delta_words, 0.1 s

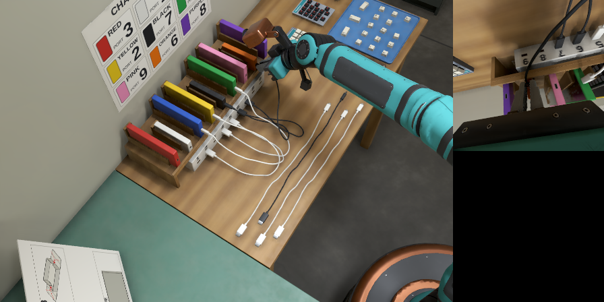R 34 1091 884, -58 71 40, -57 0 -82, 8. Camera 1199, -6 87 49, 100 6 0

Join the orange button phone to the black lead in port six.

R right 0 tipaway 0 open 15
